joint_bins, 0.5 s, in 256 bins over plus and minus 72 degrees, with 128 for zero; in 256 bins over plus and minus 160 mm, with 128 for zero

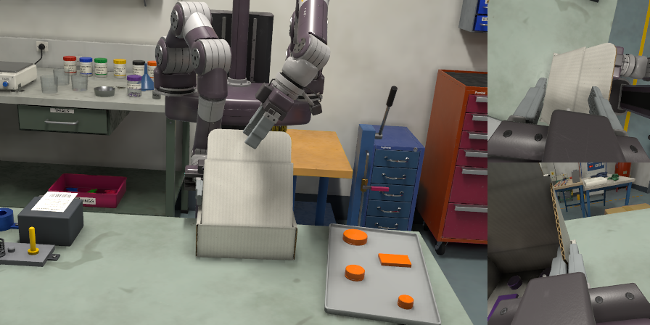R joints -23 45 60 87 23 -94 4, 496 -99 112, 99 -1 -13, 0 -100 1, 6. L joints -8 46 -13 92 -141 -56 75, 529 5 280, 0 -52 -85, -100 0 0, 66. Torso joints 804. Base. Camera 1756 -102 657, -94 7 -34, 6 100 5

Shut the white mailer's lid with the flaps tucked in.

128 128 128 128 128 128 128 10 129 125 131 136 131 131 120 180 128 128 128 128
